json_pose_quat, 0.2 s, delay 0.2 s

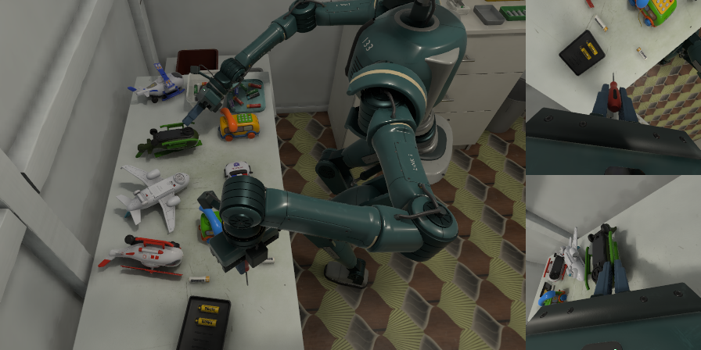R 590 197 826, 45 74 -50, 56 -67 -49, 6. L 209 626 971, 1 0 -100, -55 -84 0, 17. Base. Camera 77 891 1614, 22 -58 -79, -93 -36 0
{"right": {"position": [0.590, 0.197, 0.826], "rotation": [0.363, -0.847, -0.183, -0.341], "gripper": 0.006}, "left": {"position": [0.209, 0.626, 0.971], "rotation": [0.000, -0.959, 0.285, -0.004], "gripper": 0.017}, "base": [0.000, 0.000, 0.000]}

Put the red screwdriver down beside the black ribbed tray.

{"right": {"gripper": 0.000}, "left": {"position": [0.180, 0.657, 0.892], "rotation": [0.002, -0.944, 0.331, -0.001], "gripper": 0.014}}
